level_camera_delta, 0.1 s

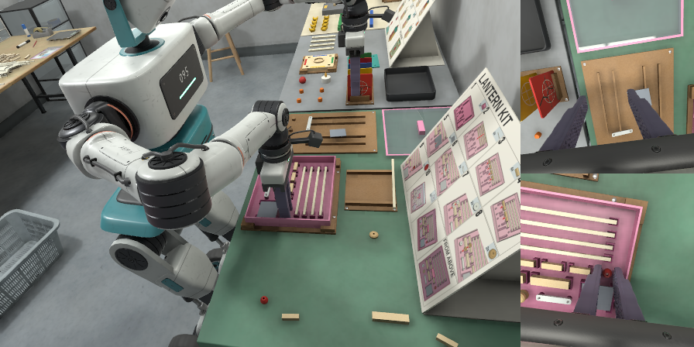R -42 624 629, 0 100 0, -21 0 -98, 20. L 197 524 1011, 0 100 0, -20 0 -98, 67. Base. Camera 647, -10 62 78, 99 16 0

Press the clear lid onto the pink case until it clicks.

R500491500 L508500495500501498500 B500500500
